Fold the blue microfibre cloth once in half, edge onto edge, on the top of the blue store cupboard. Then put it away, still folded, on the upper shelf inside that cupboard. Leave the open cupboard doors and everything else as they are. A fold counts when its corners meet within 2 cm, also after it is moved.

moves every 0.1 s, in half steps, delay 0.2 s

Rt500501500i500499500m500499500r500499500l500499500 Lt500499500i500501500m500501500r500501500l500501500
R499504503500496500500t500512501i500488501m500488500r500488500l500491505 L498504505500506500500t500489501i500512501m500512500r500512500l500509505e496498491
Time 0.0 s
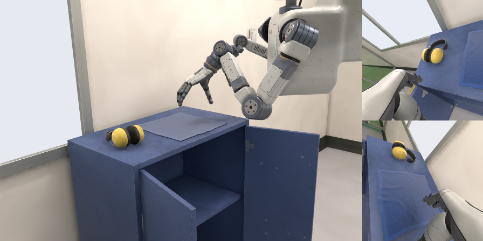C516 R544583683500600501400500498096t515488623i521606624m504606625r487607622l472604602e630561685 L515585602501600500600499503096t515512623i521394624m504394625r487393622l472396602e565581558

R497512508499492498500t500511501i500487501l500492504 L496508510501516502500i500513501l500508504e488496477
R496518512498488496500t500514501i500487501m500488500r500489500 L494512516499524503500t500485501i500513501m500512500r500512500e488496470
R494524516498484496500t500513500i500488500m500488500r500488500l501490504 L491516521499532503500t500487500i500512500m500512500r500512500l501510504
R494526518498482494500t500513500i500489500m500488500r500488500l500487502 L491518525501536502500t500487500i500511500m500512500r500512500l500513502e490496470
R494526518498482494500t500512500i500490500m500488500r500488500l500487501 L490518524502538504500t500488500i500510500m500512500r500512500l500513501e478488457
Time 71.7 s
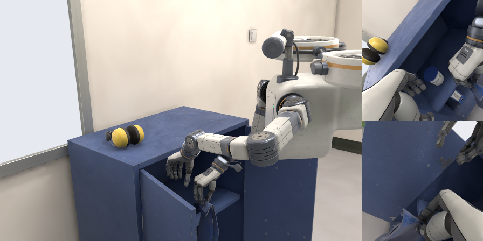C516 R519686591488599493409486461004t513534625i517553626m504552626r487547622l473549610e585650659 L499652570490600502544506411049t514485624i521421625m504422625r487421622l473419610e557595497

R500544500e500542500 L500544500e500542500
R500542500e500542500 L500542500e498542501
R501540502e500542500 L500540500e498542501
R501540502e500542500 L500542500e500542500
R500542500e499542498 L500542500e498542501
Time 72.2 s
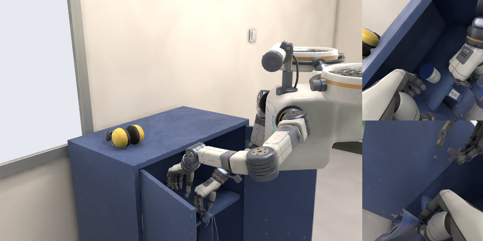C516 R519697591488599493409486461004t513534625i517553626m504552626r487547622l473549610e585661659 L499663570490600502544506411049t514485624i521421625m504422625r487421622l473419610e557606497

R500542500e499542498 L500542500e498542501
R500542500e499542498 L500542500e498542501
R500540500e499542498 L500540500e498542501
R500542500e499544498 L500542500e500544500
R500540500e499544498 L500540500e500542500
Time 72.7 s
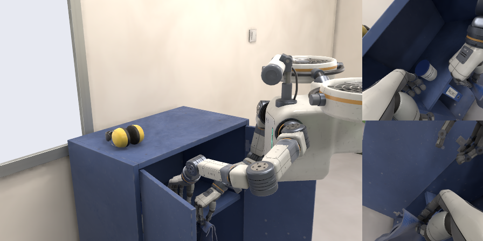C516 R519708591488599493409486461004t513534625i517553626m504552626r487547622l473549610e586672659 L499674570490600502544506411049t514485624i521421625m504422625r487421622l473419610e557618497

R500538500e497544499 L500538500e500542500
R500530500e496540500 L500530500e500536500
R500522500e497528499 L500522500e500526500
R500516500e499518498 L500516500e500518500
R500510500e499510498 L500512500e500510500
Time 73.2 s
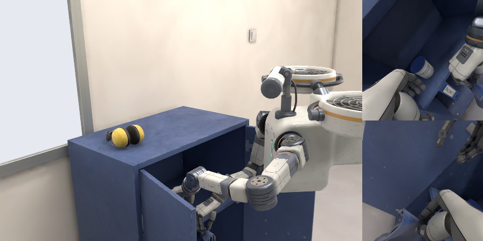C516 R519719591488599493409486461004t513534625i517553626m504552626r487547622l473549610e585684659 L499684570490600502544506411049t514485624i521421625m504422625r487421622l473419610e557629497

Le500504500
hold
L500500500
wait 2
R498500510502510499500
R495498519504520498500
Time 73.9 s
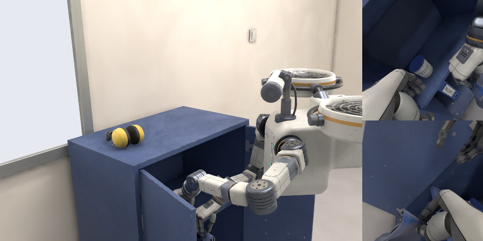C516 R519721591488599493409486461004t513534625i517553626m504552626r487547622l473549610e585686659 L499687570490600502544506411049t514485624i521421625m504422625r487421622l473419610e557631497

R493496529502530499500
R492496534501536497500
R491496536503538497500
R491496536503536497500
R489494537503538497500e491500493
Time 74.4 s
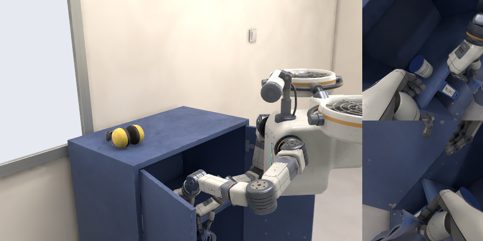C516 R517720597488599497403488481004t512534625i517552626m504552626r487547622l473549610e589688656 L499687570490600502544506411049t514485624i521421625m504422625r487421622l473419610e557631497

R491494536503538497500e481498501
R495496539502536495500e479496507
R500496541501536493500e488498503
R504494546501538493500e499500498
R510494550501536493500e508504494
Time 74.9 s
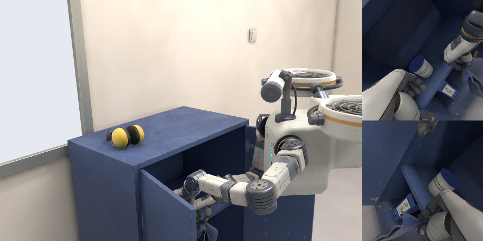C516 R516719607491600502401491514004t511534625i517552626m504553626r487547622l473549610e587688654 L499687570490600502544506411049t514485624i521421625m504422625r487421622l473419610e557631497

R519496555498536490500e517504499
R525494561498536490500
R533494562497534488500
R534494562497532488500
R531494565495530489500e532500504
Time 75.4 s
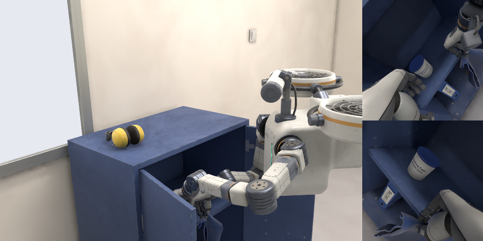C516 R520717621500600503412498547004t511534625i517552626m504553626r487548622l473549610e590688654 L499687570490600502544506411049t514485624i521421625m504422625r487421622l473419610e557631497

R526496567495530489500e529498507
R516498569495526489500
R501498569494522492500
R487498566495516493500
R477500559496510495500
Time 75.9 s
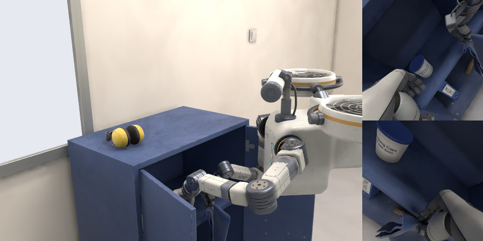C516 R528716638510599497428509569003t510534625i517551625m504553626r487548622l473549610e597687657 L499687570490599502544506411049t514485624i521421625m504422625r487421622l473419610e557631497

R467502557496506495500
R461500553497504497500
R461500551497502497500
R461502551497502499500
R461502551497502499500
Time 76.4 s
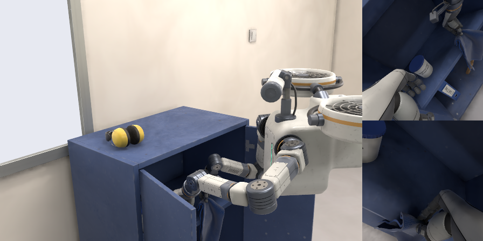C516 R521715655514599490436517575003t510533625i517551625m504553626r487548622l473549610e591686663 L499687570490600502544506411049t514485624i521421625m504422625r487421622l473419610e557631497

R461502551497502499500
R461502551500502500500
R463500550502502504500
R463500550504502505500e480488524
R463502550505502507500
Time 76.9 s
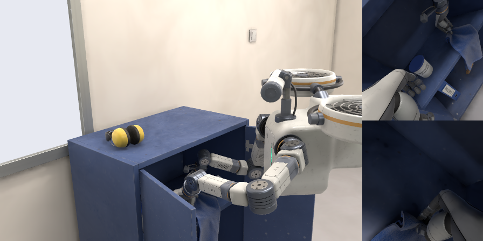C516 R511716669515598487437519575003t510533625i517551625m504553626r487548622l473549610e584684667 L499687570490600502544506411049t514485624i521421625m504422625r487421622l473419610e557631497

R462502548508502508500
R464500548508502508500
R464500550510502509500
R463500550511502511500
R464502548511502511500
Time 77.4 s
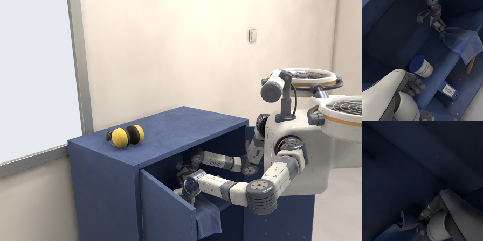C516 R501716681509599492437512577003t510534625i517551625m504553626r487548622l473549610e580681671 L499687570490600502544506411049t514485624i521421625m504422625r487421622l473419610e557631497

R464500548512502512500
R464502548512502512500
R464500548511502511500
R468500542510502509500
R473500535509502507500
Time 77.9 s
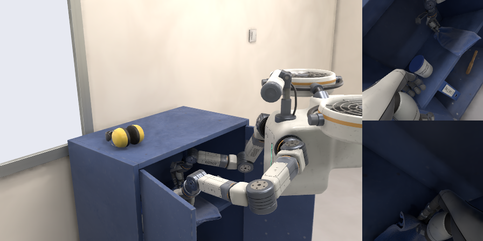C516 R490717696499600502438497579003t510534625i517551626m504553627r487548622l473549610e574678674 L499687570490600502544506411049t514485624i521421625m504422625r487421622l473419610e557631497

R486502519
R494500507502500504500
hold
hold
hold
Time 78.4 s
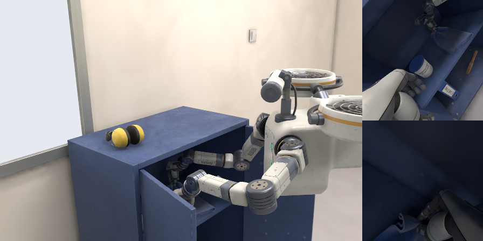C516 R485717703494600507439491579003t510534624i517551626m504553627r487548622l473549610e572677675 L499687570490600502544506411049t514485624i521421625m504422625r487421622l473419610e557631497

hold
R501500497
hold
R502502499
hold
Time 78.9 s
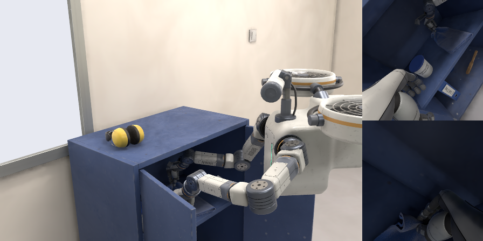C516 R486717703494600507439491579003t510534624i517551626m504553627r487548622l473549610e572677675 L499687570490600502544506411049t514485624i521421625m504422625r487421622l473419610e557631497

hold
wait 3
R494512507
R486528514
R485534517
R485532517
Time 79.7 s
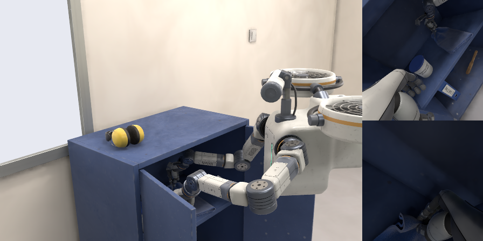C516 R485718703494600507439491579003t510534624i517551626m504553627r487548622l473549610e572677675 L499687570490600502544506411049t514485624i521421625m504422625r487421622l473419610e557631497

R486532519
R486534519
R487530516
R488526514
R492518508
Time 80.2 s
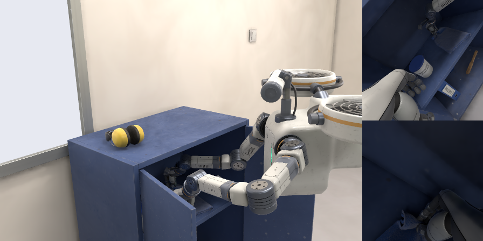C516 R481728708494600507439491579003t510534624i517551626m504553627r487548622l473549610e566675673 L499687570490600502544506411049t514485624i521421625m504422625r487421622l473419610e557631497

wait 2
R502506499
Rt507524491i502485494m500492495l499500500
R499506503499500498500t506514495i503494498m500500498r499507501l498506501
R498504505t505495499i503511501m500511499r499519501l497521502
R498504505497500499500t505481500i503524500m500522500r500528500l500528500
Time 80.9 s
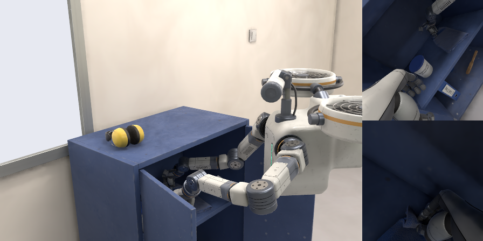C516 R480730710494600507439491579003t510534624i517552626m504553627r487548622l473549610e564674673 L500687570490599502544506411049t514485624i521421625m504422625r487421622l473419610e557631497

R498504505497500499500t504479500i502527499m500519499r501520499l501522499
R496502506497500497500t503479500m500514499l502510499
R496502506t502485499m500508499r501507499l501507499
R496502506499500498500t501489500i500502500l501505499
R496500506499500498500
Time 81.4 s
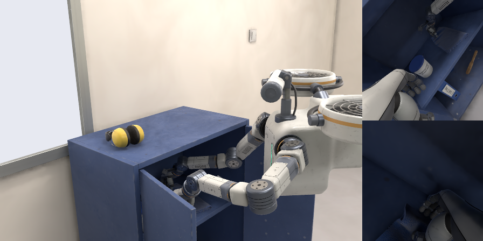C516 R479730711496600505439493579045t515516624i521578625m504575625r487575622l472578610e562672673 L499687570490600502544506411049t514485624i521421625m504422625r487421622l473419610e557631497

R496500506497500499500t500497500
R496502506497500499500t499500500r500501500
R496500506497502497500t499501500
R496500506t499503501
R496500506499500498500t499504501
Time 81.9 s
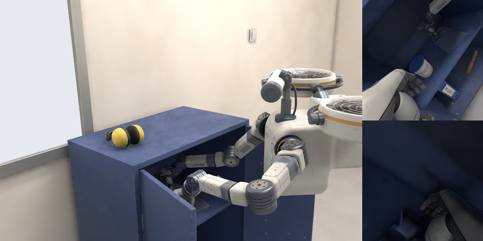C516 R478731713497600503439496579058t516507624i521580625m504580625r488580622l472582609e559670673 L499687570490600502544506411049t514485624i521421625m504422625r487421622l473419610e557631497

R494500507t499505501
R494500507497500499500t500505500
R496500506497500499500t500505500
Rt500504500
Rt500503500
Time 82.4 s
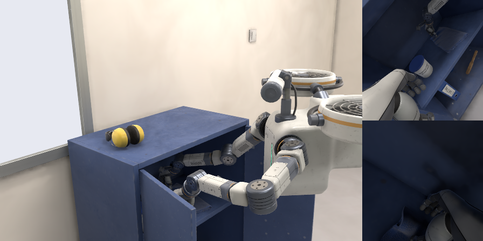C516 R476730714499600500439499579053t515512624i521580625m504580625r488580622l472582609e555667674 L499687570490600502544506411049t514485624i521421625m504422625r487421622l473419610e557631497

R498490501500500500500
R500480500
R500468500
R500460500t500499500
R500458500
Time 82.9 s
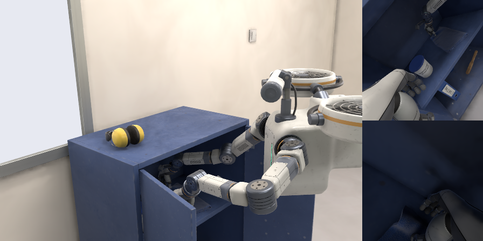C516 R476728715500600500439500579050t515515624i521580625m504580625r488580622l472582609e556667674 L499687570490600502544506411049t514485624i521421625m504422625r487421622l473419610e557631497

R500464500
R500480500
hold
R500500500
hold
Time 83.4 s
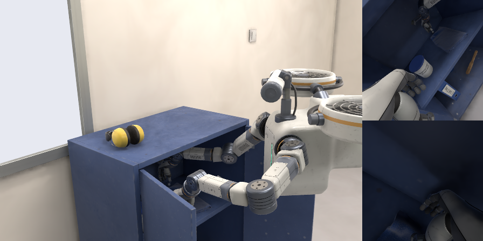C516 R476719715500600500439500579051t515514624i521580625m504580625r488580622l472582609e558668676 L499687570490600502544506411049t514485624i521421625m504422625r487421622l473419610e557631497

R503500497
R517496478498500496500
R535494455495498493500
R550492433492498492500e551532503
R560492421490498491500
R564490415490498491500
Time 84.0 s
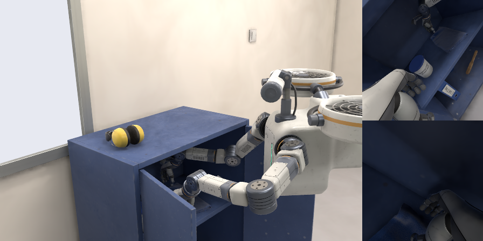C516 R483718706503600497438504579051t515514624i521580625m504580625r488580622l472582609e565673676 L499687570490600502544506411049t514485624i521421625m504422625r487421622l473419610e557631497

R566488414490498491500
R565488417489498489500
R566490414489498489500
R566492414492498490500
R566492414495498493500
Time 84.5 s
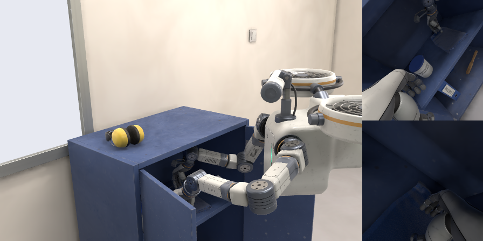C516 R499715685510599490438514577051t515514624i521580625m504580625r488580622l472582609e575679674 L499687570490600502544506411049t514485624i521421625m504422625r487421622l473419610e557631497

R565492412498496494500
R567494411
R569496411502496499500
R568498409505496502500e545512473
R563498413506496504500e539508475
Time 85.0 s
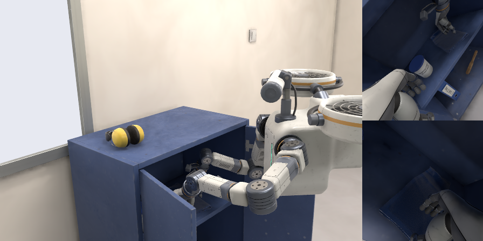C516 R516713662514598488437518575051t515514624i521580625m504580625r488580622l472582609e586684667 L499687570490600502544506411049t514485624i521421625m504422625r487421622l473419610e557631497

R560498421505498502500
R548498439504498500500
R532498456503498501500
R515500479
R506500493
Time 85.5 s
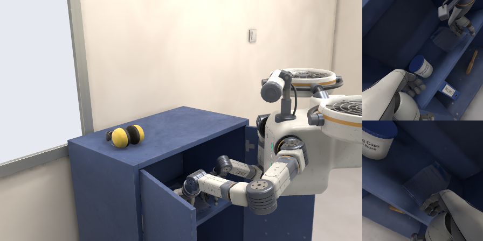C516 R532713641511599495434511574051t515514624i521580625m504580625r488580622l472582609e597687658 L499687570490600502544506411049t514485624i521421625m504422625r487421622l473419610e557631497

hold
hold
hold
hold
hold
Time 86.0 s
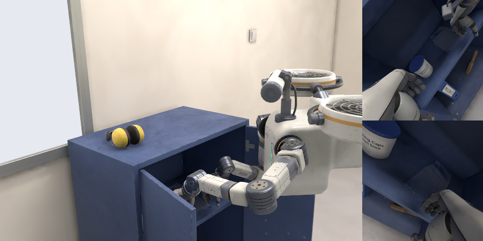C516 R533713640511599495434512574051t515514624i521580625m504580625r488580622l472582609e598687658 L499687570490600502544506411049t514485624i521421625m504422625r487421622l473419610e557631497

hold
hold
hold
hold
hold
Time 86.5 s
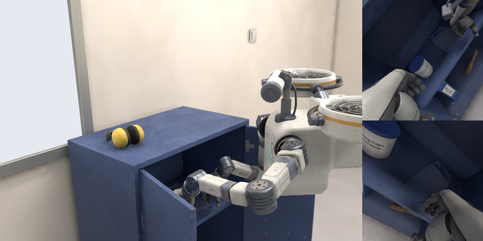C516 R532713640511599495434512574051t515514624i521580625m504580625r488580622l472582609e598687658 L499687570490600502544506411049t514485624i521421625m504422625r487421622l473419610e557631497

done
